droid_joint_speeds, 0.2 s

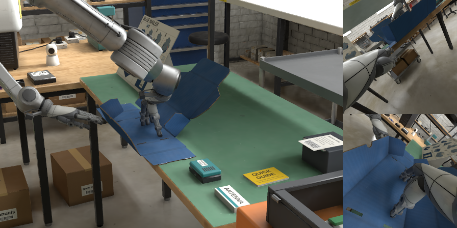R joints 46 33 -80 90 75 -36 -36, 521 -25 797, 1 2 -100, -4 100 2, 97, tips 9 -7 134, 25 108 136, 7 105 134, -12 109 131. L joints -14 42 -52 86 -105 -22 138, 318 202 709, 35 -15 -93, -86 35 -38, 38, tips 30 -104 101, 29 -155 105, 5 -162 115, -18 -153 110. Torso joints 882. Base. Camera -53 -1641 1477, 35 87 -35, 93 -38 -2

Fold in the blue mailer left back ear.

[0.00, 0.00, 0.00, 0.00, 0.00, 0.00, 0.00, 0.06, 0.000, 0.000, 0.000, 0.000, 0.000, 0.000, 0.000, 0.000, 0.000, 0.000, 0.000, 0.000, -0.16, 0.01, 0.22, 0.30, 0.30, 0.19, -0.44, 0.63, 0.000, 0.000, 0.000, 0.000, 0.000, 0.000, 0.000, 0.000, 0.000, 0.000, 0.000, 0.000, 0.000, 0.000, 0.000, 0.00]
